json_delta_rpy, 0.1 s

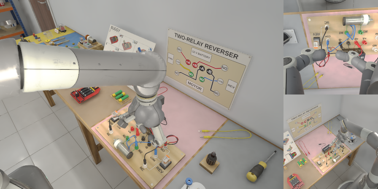R 489 -120 1024, 0 1 -100, 16 99 1, 19, tips 0 -22 158, 30 122 159, 0 20 160, -30 125 157. Base. Camera 212 -388 1553, 52 54 -66, 70 -72 -3

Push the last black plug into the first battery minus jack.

{"arm": {"position": {"x": 14.4, "y": 5.2, "z": -2.8}, "rotation": {"roll": 0.0, "pitch": -0.2, "yaw": -7.6}}}
